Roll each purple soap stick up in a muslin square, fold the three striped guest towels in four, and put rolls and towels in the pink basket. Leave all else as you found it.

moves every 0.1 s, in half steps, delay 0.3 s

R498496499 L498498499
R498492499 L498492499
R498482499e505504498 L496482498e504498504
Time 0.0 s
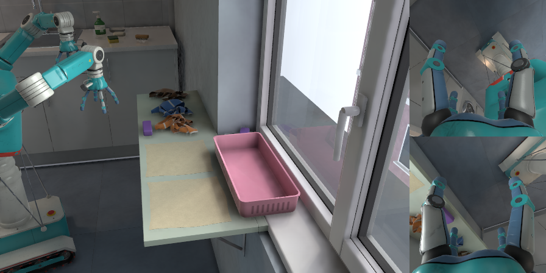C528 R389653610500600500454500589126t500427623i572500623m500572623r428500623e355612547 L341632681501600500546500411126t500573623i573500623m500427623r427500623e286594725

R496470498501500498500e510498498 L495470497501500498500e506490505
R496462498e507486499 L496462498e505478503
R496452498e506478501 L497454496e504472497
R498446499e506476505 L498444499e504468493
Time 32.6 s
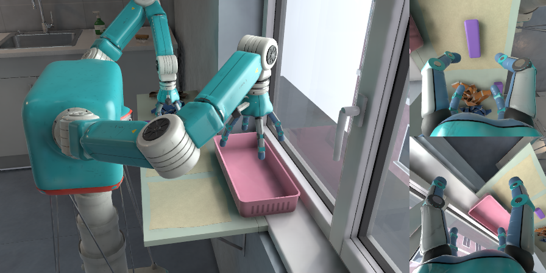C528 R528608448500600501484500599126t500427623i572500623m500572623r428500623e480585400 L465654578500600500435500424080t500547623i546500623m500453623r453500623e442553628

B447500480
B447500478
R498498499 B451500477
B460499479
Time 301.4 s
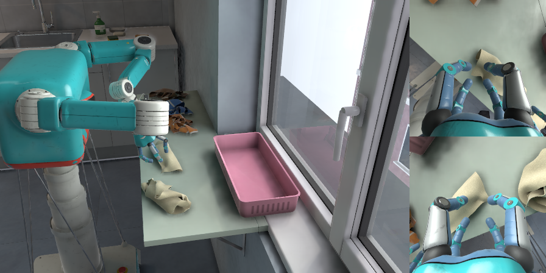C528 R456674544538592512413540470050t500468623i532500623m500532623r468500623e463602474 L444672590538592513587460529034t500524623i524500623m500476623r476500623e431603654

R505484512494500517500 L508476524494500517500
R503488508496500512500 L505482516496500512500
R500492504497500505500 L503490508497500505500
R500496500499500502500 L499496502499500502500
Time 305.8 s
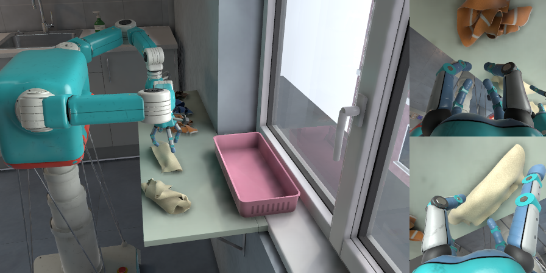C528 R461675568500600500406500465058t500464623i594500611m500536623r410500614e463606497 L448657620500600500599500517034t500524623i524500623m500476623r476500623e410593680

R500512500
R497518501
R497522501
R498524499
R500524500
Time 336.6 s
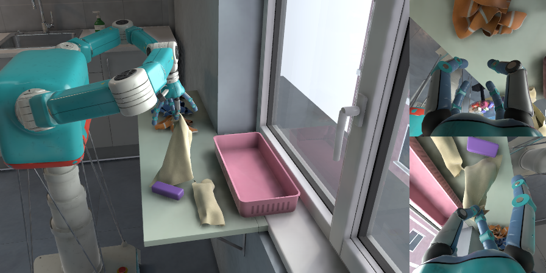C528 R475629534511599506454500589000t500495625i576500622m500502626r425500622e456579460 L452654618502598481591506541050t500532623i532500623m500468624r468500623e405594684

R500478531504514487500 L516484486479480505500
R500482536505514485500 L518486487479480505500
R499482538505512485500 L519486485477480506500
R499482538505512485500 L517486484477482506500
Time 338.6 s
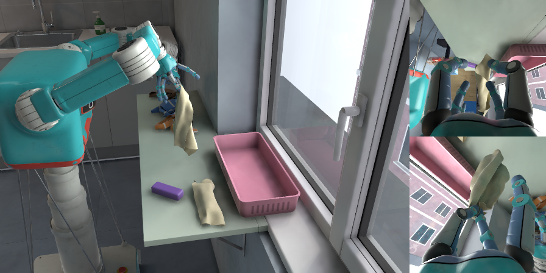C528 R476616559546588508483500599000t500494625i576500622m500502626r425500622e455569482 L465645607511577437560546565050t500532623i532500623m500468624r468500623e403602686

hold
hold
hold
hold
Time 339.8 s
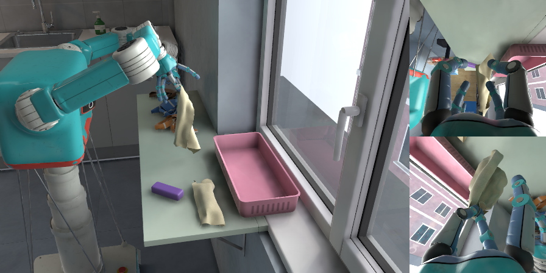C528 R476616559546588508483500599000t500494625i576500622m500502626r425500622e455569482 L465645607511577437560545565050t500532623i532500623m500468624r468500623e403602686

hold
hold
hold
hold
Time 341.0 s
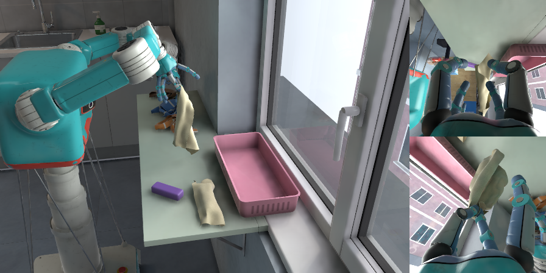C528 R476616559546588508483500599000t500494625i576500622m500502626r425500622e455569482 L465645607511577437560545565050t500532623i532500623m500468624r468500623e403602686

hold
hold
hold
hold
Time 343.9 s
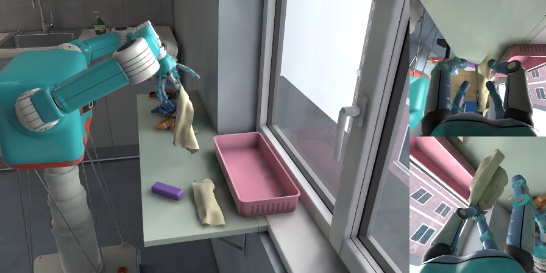C528 R476616559546588508483500599000t500494625i576500622m500502626r425500622e455569482 L465645607511577437560545565050t500532623i532500623m500468624r468500623e403602686

R503506504498500504500 L501500503504500500500
R508518506498500508500 L502502505510500503500
R513528509498500513500 L505504507514500503500
R514532512497500514500e508518515 L507506508519500503500
R508536511498500513500 L505506507521500504500
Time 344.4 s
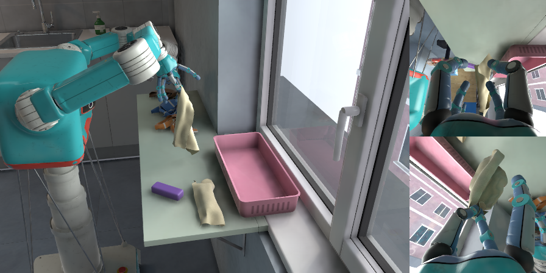C528 R477618559543590507483500599000t500494625i576500622m500502626r425500622e456570483 L466645608510579440560544567050t500532623i532500623m500468624r468500623e404601685

R499536506499500511500 L504506506519500503500
R487534500499500506500 L504506506515500501500
R477534497 L502506505513500502500
R470532496 L500504504513500502500
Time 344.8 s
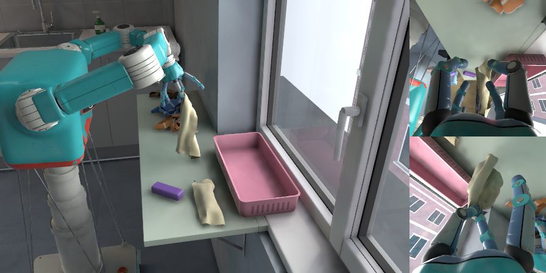C528 R479626561534594506483500599000t500494625i576500622m500502626r425500622e458575486 L467648610508587451559535573050t500532623i532500623m500468624r468500623e408598682

R469532496 L503504504514500503500
R470532494 L503504504514500503500
R470532494 L503504504513502502500
R470532494 L501504503513500502500
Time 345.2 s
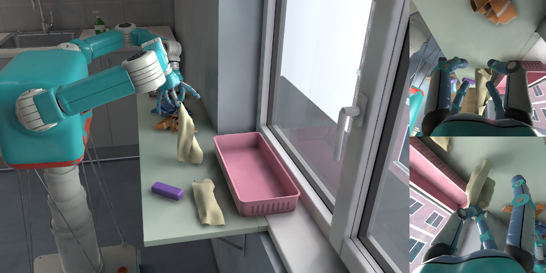C528 R473634561533594506483500599000t500494625i576500622m500502626r425500622e459578485 L468649611507592460558529576050t500532623i532500623m500468624r468500623e411596680

R469534496 L501504503513500502500
R470534494 L499504502513500502500
R470534494 L499504502511500501500
R469532496e503510508 L499500502506500501500
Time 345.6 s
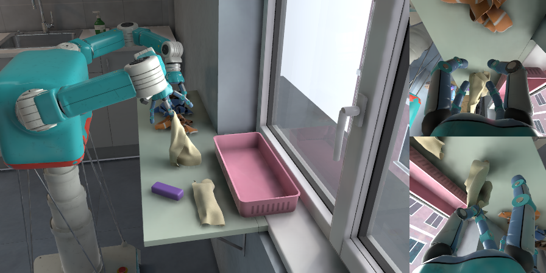C528 R467642560533594506483500599000t500494625i576500622m500502626r425500622e460581486 L469651612505595469558522578050t500532623i532500623m500468624r468500623e413595678

R469532496e502508510 L499500502
R470532494 L499500502
R470534494 L500500500
R471534495
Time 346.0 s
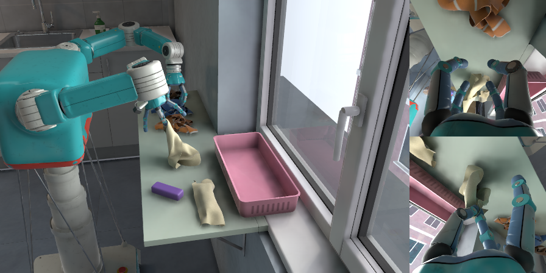C528 R460650559533594506483500599000t500494625i576500622m500502626r425500622e461584487 L469652613504597475558519579050t500532623i532500623m500468624r468500623e415594676

R470534496
R470534494
R470534494
R471534495
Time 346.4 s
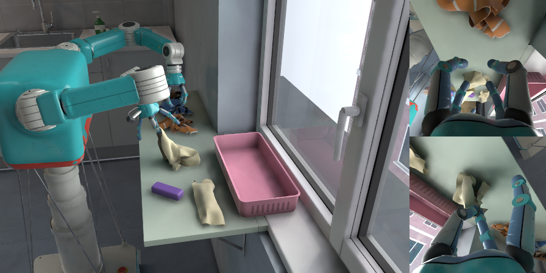C528 R455658558533594506483500599000t500494625i576500622m500502626r425500622e462587489 L469652613504597474558519579050t500532623i532500623m500468624r468500623e415595676

R471532495
R477526497
R484516496
R490506497
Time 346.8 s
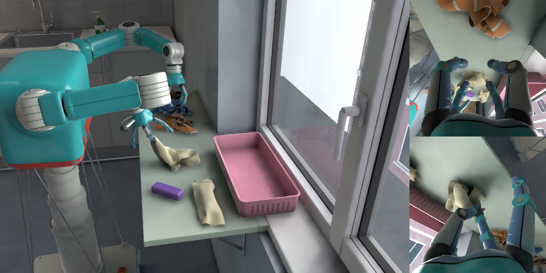C528 R448667556533594506483500599000t500494625i576500622m500502626r425500622e462594492 L469652613504597474558519579050t500532623i532500623m500468624r468500623e415595676

hold
hold
hold
L501496489503500499500t500509500i509500500m500491500r491500500
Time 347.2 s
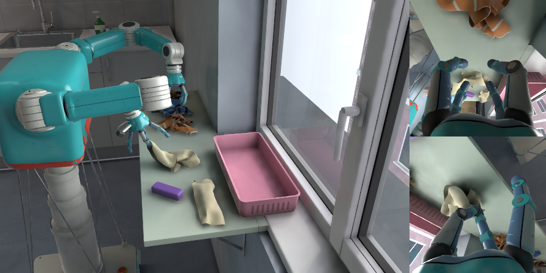C528 R446669556533594506483500599000t500494625i576500622m500502626r425500622e463595493 L469652613504597474558519579050t500532623i532500623m500468624r468500623e415595676

L503496477506500501500t500517500i517500500m500483500r483500500
L504496464510500503500t500519500i519500500m500481500r481500500
L504496455511500501500t500513500e534486459
Rm500462470 L506494452511500501500
L506494452513500502500
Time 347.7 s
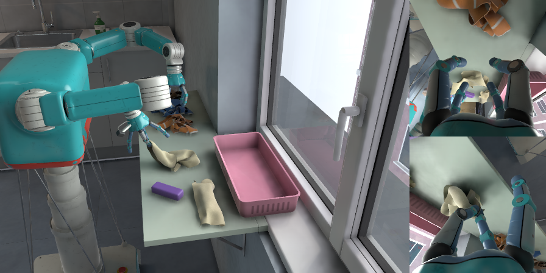C528 R446669556533594506483500599000t500494625i576500622m500502626r425500622e463595493 L470652610503597478558516580071t500543623i541500624m500459624r459500623e419594672

L505496453513500502500
L507494454511500501500
L506494452511500501500
L506496452513500502500
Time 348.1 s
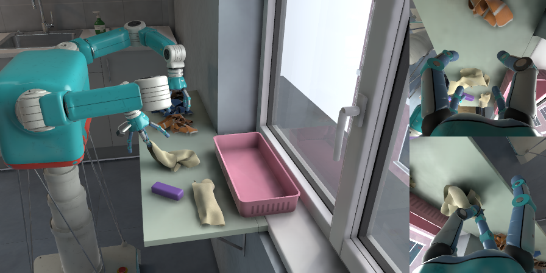C528 R446669556533594506483500599000t500494625i576500622m500502626r425500622e463595493 L472652599502599486558510581090t500552623i551500623m500449624r449500623e426591661

L506494452513500502500
L505494453511500501500
L506494452511500501500
L508496453511500501500
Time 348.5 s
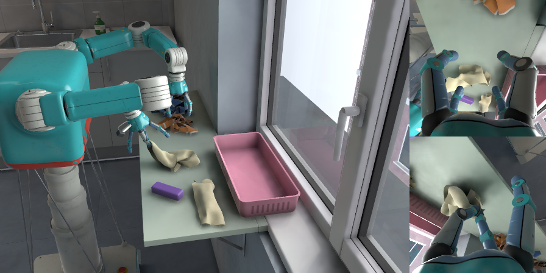C528 R446669556533594506483500599000t500494625i576500622m500502626r425500622e463595493 L474651589500600495557504582090t500552623i551500623m500449624r449500623e432590648

L508494453511502501500
L505496453513502502500
L505494453513500502500
L505494453511500501500
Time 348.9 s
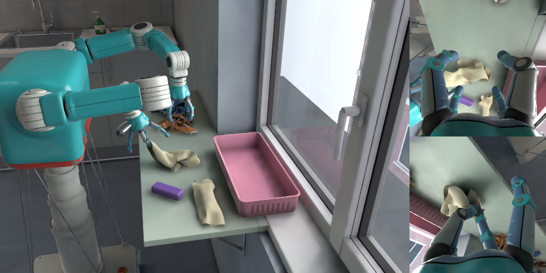C528 R446669556533594506483500599000t500494625i576500622m500502626r425500622e463595493 L475651578499600503558498582090t500552623i551500623m500449624r449500623e436589635

L505496462508500502500
L504498475504500500500
L500496487503500499500
hold
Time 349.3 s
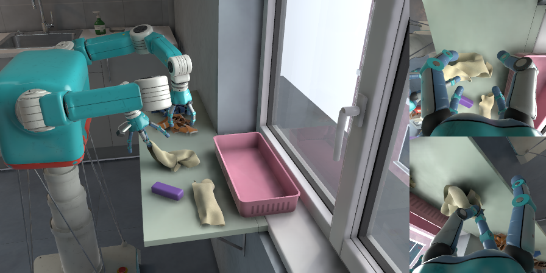C528 R446669556533594506483500599000t500494625i576500622m500502626r425500622e463595493 L477650569497599512558492581090t500552623i551500623m500449624r449500623e438589620

hold
hold
hold
R500490500 L497498514496500500500t500495500i496500500m500503500r504500500
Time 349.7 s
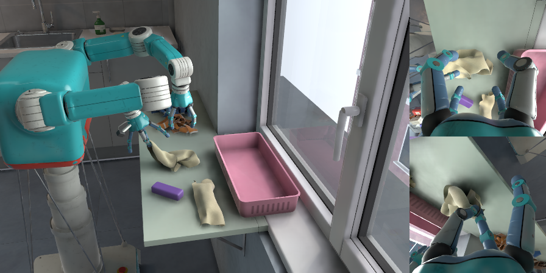C528 R446669556533594506483500599000t500494625i576500622m500502626r425500622e463595493 L477650566497599514558490581090t500552623i551500623m500449624r449500623e438589618

R502482501 L495498529494500499500t500487500i489500500m500511500r512500500
R505472503 L491496540490500497500i489500500r512500500
R506466501 L488496547487500498500t500491500i488500500m500511500r512500500
R506464501 L487498554486500497500t500490500i488500500m500512500r512500500
R506464501 L488498555487500498500t500497499i495500499m500505499r505500499
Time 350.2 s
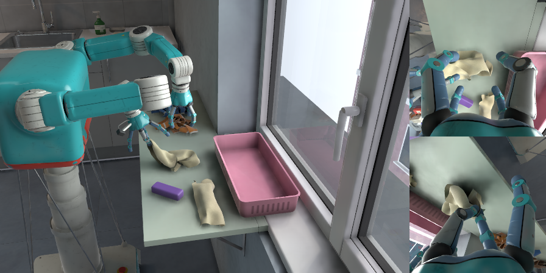C528 R446667556533594506483500599000t500494625i576500622m500502626r425500622e462593493 L477650570498599511558492581077t500544623i546500623m500454624r454500623e438589626

R508464502 L490496555487500498500t500488497i485500496m500516496r515500496
R506464501 L489496553486500497500t500498500i498500500m500502500r501500500
R506464501 L487498554487500498500t500491498i487500497m500513497r512500497
R508464502 L488498555487500500500t500502502i502500502m500498502r497500502
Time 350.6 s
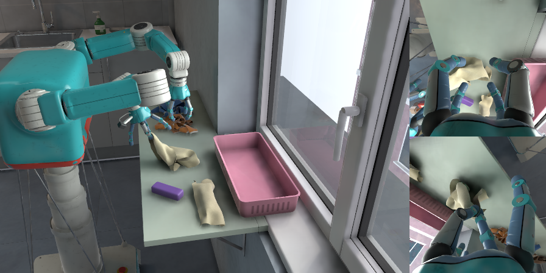C528 R448659557533594506483500599000t500494625i576500622m500502626r425500622e462589491 L475650582500600501558500582057t500535623i535500623m500465623r466500623e434589643

R508462502 L490498551485500499500t500501501i502500501m500498501
R511460505 L491500549486500497500
R513456509 L489502548486500497500
R515454510e492472498 L490504547486500497500
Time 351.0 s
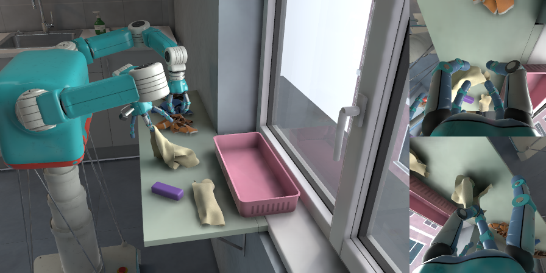C528 R450652557533594506483500599000t500494625i576500622m500502626r425500622e461584489 L473650594501599490558508581044t500529622i527500622m500472622r472500622e428591658

R519452512 L491504545486498497500
R521450512 L490506542483498498500
R521450512 L490508542483500498500
R520452514 L492506543484500496500
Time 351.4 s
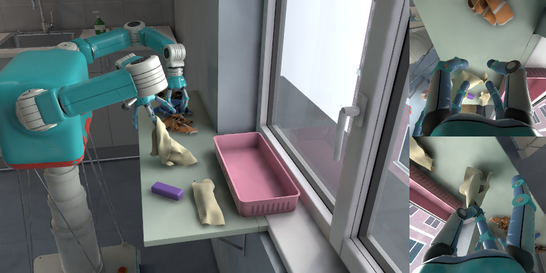C528 R453644558533594506483500599000t500494625i576500622m500502626r425500622e460580488 L471651603503598480558514580049t500531623i531500623m500469623r468500623e422593668

R520450514 L491506540484500496500
R519450512 L492506538484500496500
R521450512 L492508534486500497500
R520450514 L494508526486500497500
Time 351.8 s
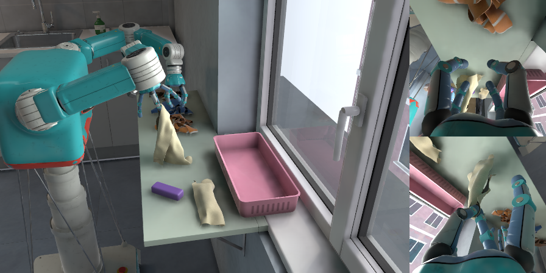C528 R459632562533594506483500599000t500494625i576500622m500502626r425500622e458574488 L469653614506594467558524578050t500531623i531500623m500468623r468500623e411597680

R519450516 L497508514486500497500
R517452515 L499508506489500499500
R514462512 L499506502492500498500
R510474507 L497504501494500499500
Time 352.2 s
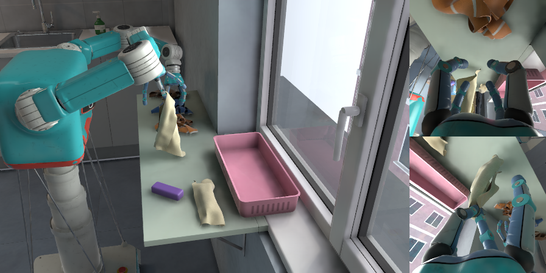C528 R464622565533594506483500599000t500494625i576500622m500502626r425500622e456571490 L468656620507590456559531574050t500531623i531500623m500468623r468500623e405601685

R503484504
hold
hold
hold
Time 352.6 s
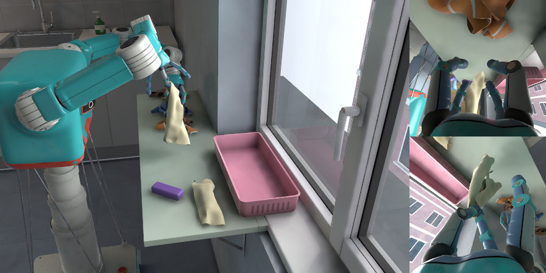C528 R467615567533594506483500599000t500494625i576500622m500502626r425500622e455569492 L468657621508587451559536572050t500531623i531500623m500468623r468500623e404603686

hold
hold
hold
hold
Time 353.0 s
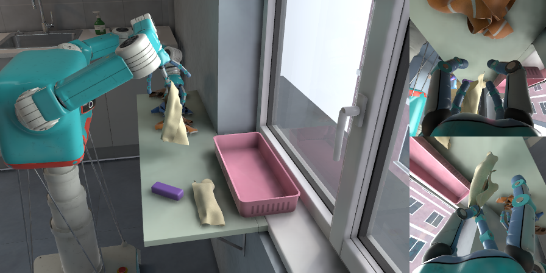C528 R467614567533594506483500599000t500494625i576500622m500502626r425500622e455569492 L468657621508587451559536572050t500531623i531500623m500468623r468500623e404603686

hold
hold
hold
hold
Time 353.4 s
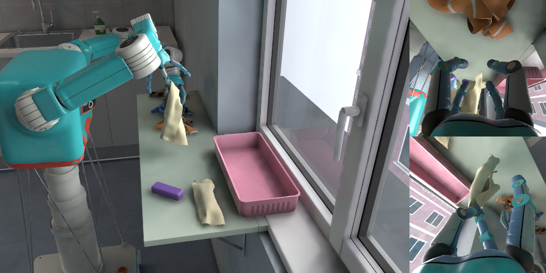C528 R467614567533594506483500599000t500494625i576500622m500502626r425500622e455569492 L468657621508587451559535572050t500531623i531500623m500468623r468500623e404603686

hold
hold
hold
hold
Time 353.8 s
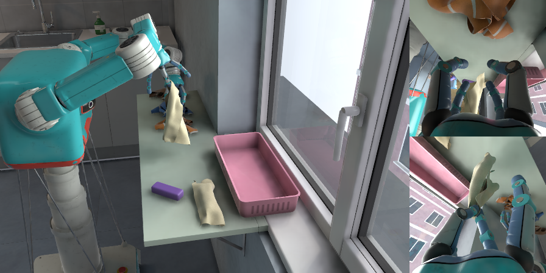C528 R467614567533594506483500599000t500494625i576500622m500502626r425500622e455569492 L468657620508587451559535572050t500531623i531500623m500468623r468500623e404603686

hold
hold
hold
hold
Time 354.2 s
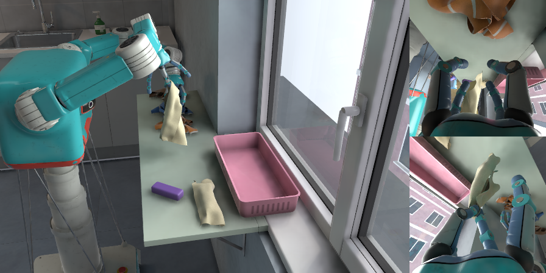C528 R467614567533594506483500599000t500494625i576500622m500502626r425500622e455569492 L468657620508587451559535572050t500531623i531500623m500468623r468500623e404603686

hold
hold
hold
hold
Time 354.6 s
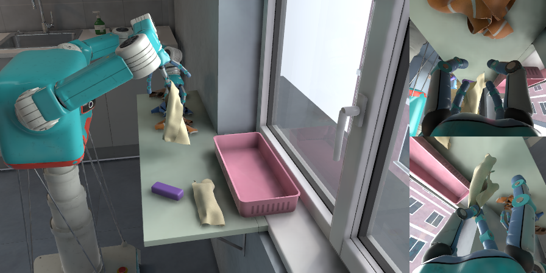C528 R467614567533594506483500599000t500494625i576500622m500502626r425500622e455569492 L468657620508587451559535572050t500531623i531500623m500468623r468500623e404603686

hold
hold
hold
hold
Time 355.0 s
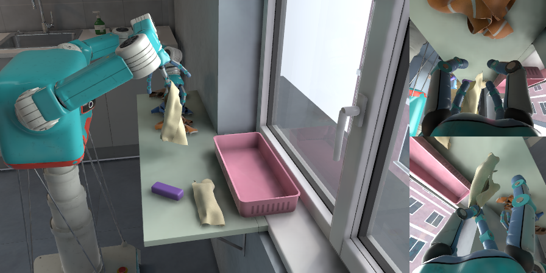C528 R467614567533594506483500599000t500494625i576500622m500502626r425500622e455569492 L468657620508587451559535572050t500531623i531500623m500468623r468500623e404603686

hold
hold
hold
hold
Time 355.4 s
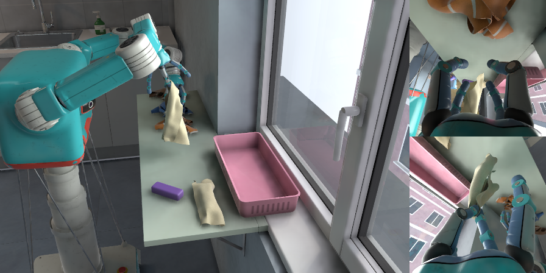C528 R467614567533594506483500599000t500494625i576500622m500502626r425500622e455569492 L468657620508587451559535572050t500531623i531500623m500468623r468500623e404603686

hold
hold
L502500487496500498500t500498499i497500499m500504499r504500499
L507504477490500497500t500490497i486500496m500514496r514500496
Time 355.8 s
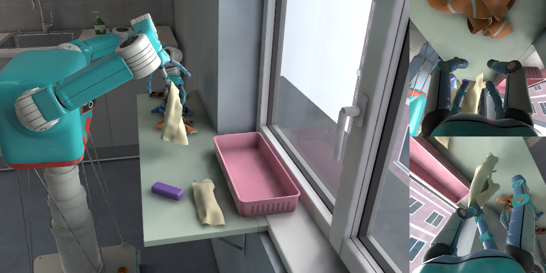C528 R467614567533594506483500599000t500494625i576500622m500502626r425500622e455569492 L468657620508587451559535572050t500531623i531500623m500468623r468500623e404603686

L510510467486500497500t500497499i495500499m500505499r505500499
L513512460484500496500t500490497i485500495m500515495r515500495
L513512455483498498500t500504502i505500502m500495502r495500502
L513510455483498498500
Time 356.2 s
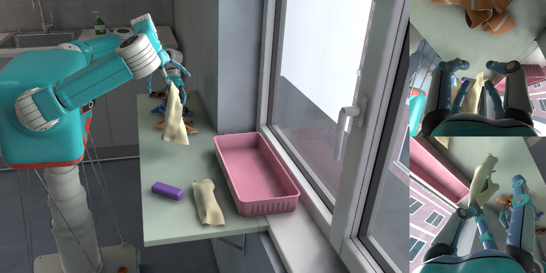C528 R467614567533594506483500599000t500494625i576500622m500502626r425500622e455569492 L470659616509583446560539570035t500525621i523500621m500477621r477500621e405606685

L513512455482500496500e516526486
L515514456482500496500
L515514456484500496500
L513512455484500496500
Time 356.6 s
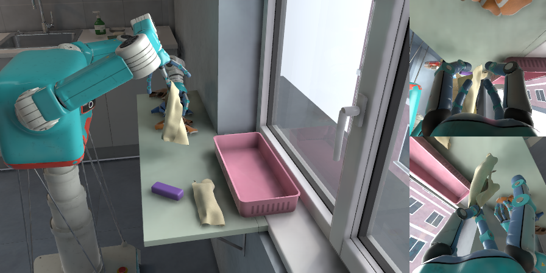C528 R467614567533594506483500599000t500494625i576500622m500502626r425500622e455568492 L473662606511575435561547564042t500528623i526500623m500473623r473500623e409612682

L512512457481498497500
R498496499 L512512459484498496500
L511514465490500497500
L506514470
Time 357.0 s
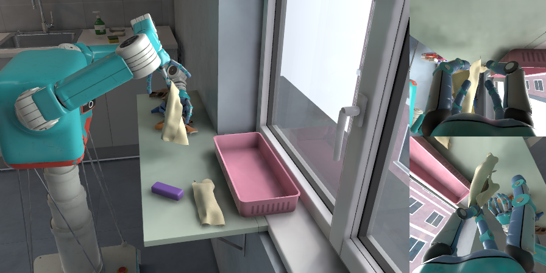C528 R467614567533594506483500599000t500494625i576500622m500502626r425500622e455568492 L477665596512566426561554558044t500529623i528500623m500472623r472500623e412619678

L502516474498500499500
L501516476
L503516477
L504514478
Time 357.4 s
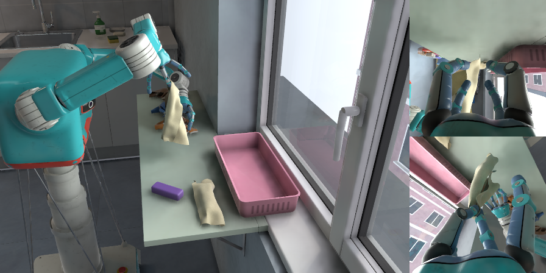C528 R467614567533594506483500599000t500494625i576500622m500502626r425500622e455568492 L479669589513562422562556555044t500529623i528500623m500472623r472500623e415624674

Rm500462470 L502510483
L499506488
L498502495
hold
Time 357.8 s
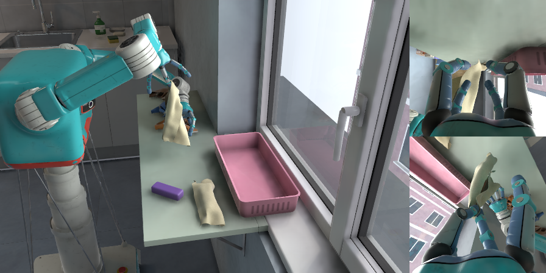C528 R467614567533594506483500599000t500494625i576500622m500502626r425500622e455568492 L480673584513562422562556555044t500529623i528500623m500472623r472500623e417626670

L498498499
hold
hold
hold
hold
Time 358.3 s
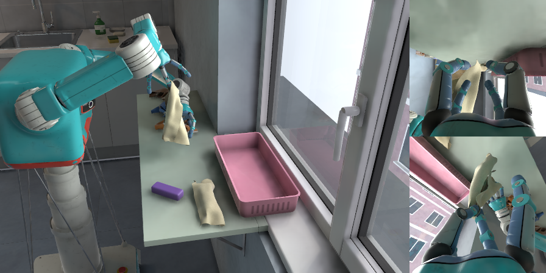C528 R467614567533594506483500599000t500494625i576500622m500502626r425500622e455568492 L480674583513562422562556555044t500529623i528500623m500472623r472500623e418627670

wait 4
L498500499t500498500i499500500m500501500r501500500
L497504496t500494498i492500497m500509497r508500497
L497510492t500497500i497500500m500503500r503500500
L498512490t500494498i491500497m500509497r509500497
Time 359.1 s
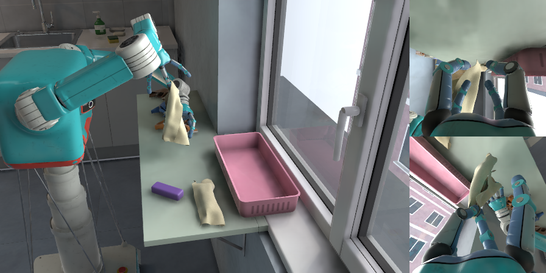C528 R467614567533594506483500599000t500494625i576500622m500502626r425500622e455568492 L480674583513562422562556555044t500529623i528500623m500472623r472500623e418627670

L497514492t500487495i482500493m500518493r518500493
L497512492t500498499i497500499m500503499r503500499
L499510488t500493498i491500497m500510497r509500497
L500506487t500508504i511500505m500488505r489500505
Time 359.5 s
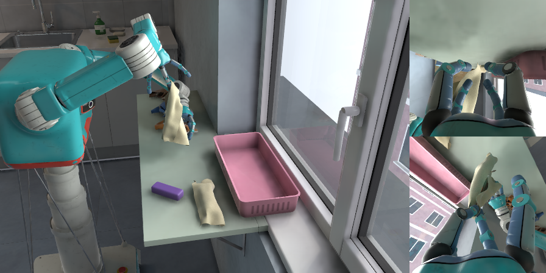C528 R467614567533594506483500599000t500494625i576500622m500502626r425500622e455568492 L479676582513562422562556555032t500523622i522500621m500478621r478500621e418629668

L499502488i510500504m500490504
L500498491
hold
hold
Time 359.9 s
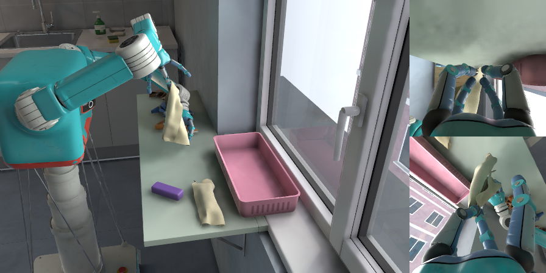C528 R467614567533594506483500599000t500494625i576500622m500502626r425500622e455568492 L479679580513562422562556555018t500518620i514500619m500486619r485500619e419630667

hold
L498496499t500494500i496500500m500505500r505500500
L497496496
L498498495t500494500
L498498495t500494500i496500500m500505500r505500500
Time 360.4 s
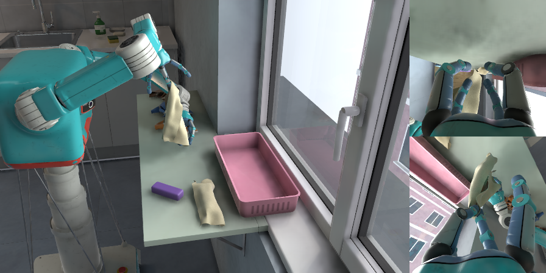C528 R467614567533594506483500599000t500494625i576500622m500502626r425500622e455568492 L480679578513562422562556555036t500525623i525500623m500476623r476500623e420630666

L498496495t500494500i496500500m500505500r505500500
L496496494t500494500i496500500m500505500r505500500
Lt500494500i495500500m500505500r505500500
L498496495t500494500i495500500m500505500r505500500
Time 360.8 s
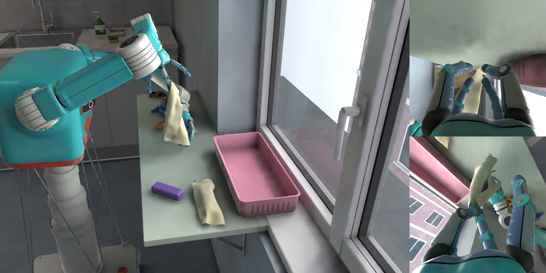C528 R467614567533594506483500599000t500494625i576500622m500502626r425500622e455568492 L480679578513562423562556555022t500517623i520500623m500481623r481500623e420630666

L498496495t500494500i495500500m500505500r505500500
L498496495t500494500i495500500m500506500r505500500
Lt500494500i495500500m500506500r506500500
Lt500494500i495500500m500506500r506500500
